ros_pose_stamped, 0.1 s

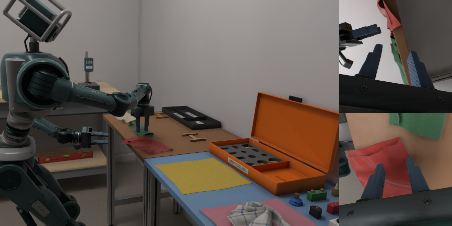R 519 73 53, -1 0 -100, 98 19 -1, 36. L 345 124 4, 97 -24 -8, 5 49 -87, 43. Base. Camera 0 -1504 526, 38 90 -23, 92 -38 3
right_pose: {position: {x: 0.5194, y: 0.0730, z: 0.0527}, orientation: {x: -0.636, y: -0.772, z: 0.002, w: 0.006}}
right_gripper: {position: 0.0356}
left_pose: {position: {x: 0.3452, y: 0.1238, z: 0.0044}, orientation: {x: -0.296, y: 0.673, z: -0.412, w: 0.539}}
left_gripper: {position: 0.0428}
base: {forward: 0.0000, left: 0.0000, turn_left: 0.000}

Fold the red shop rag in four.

right_pose: {position: {x: 0.5194, y: 0.0729, z: 0.0524}, orientation: {x: -0.636, y: -0.772, z: 0.002, w: 0.006}}
left_pose: {position: {x: 0.3464, y: 0.1204, z: 0.0044}, orientation: {x: -0.310, y: 0.667, z: -0.420, w: 0.533}}
left_gripper: {position: 0.0458}
base: {forward: 0.0001, left: 0.0000, turn_left: 0.000}
